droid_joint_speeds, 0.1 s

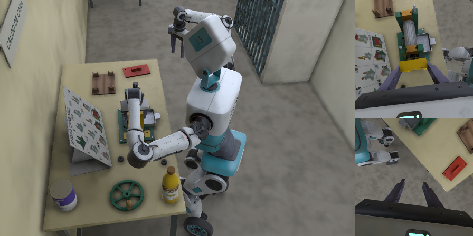R joints 141 65 -109 108 -61 110 -24, 359 -330 1085, 0 0 -100, 93 -36 0, 62. L joints 120 60 -98 123 -69 75 3, 399 162 1004, 19 -32 -93, -86 -51 0, 82. Torso joints 294. Base. Camera -179 1175 2251, 22 -64 -73, -93 -37 4

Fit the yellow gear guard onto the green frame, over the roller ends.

[-0.01, 0.00, 0.00, -0.01, -0.01, 0.00, -0.01, 0.52, -0.06, -0.19, 0.00, -0.08, -0.05, -0.08, 0.09, 0.39, 0.000, 0.000, 0.000, 0.00]
